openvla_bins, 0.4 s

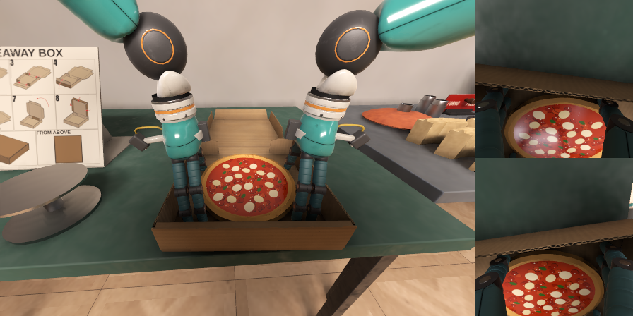R 116 56 334, -10 84 53, -8 52 -85, 126, tips 0 -77 144, 12 77 145, -12 75 146. L -76 60 333, 11 84 53, -9 -52 85, 126, tips 0 77 144, 12 -77 146, -12 -75 146. Base. Head -1 32. Camera 243, 0 -85 -52

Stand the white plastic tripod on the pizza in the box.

132 128 128 128 128 128 255 128 130 129 128 124 129 128 128 128 124 128 128 128 128 128 255 128 125 130 128 133 130 128 129 129 128 128 128 128 128
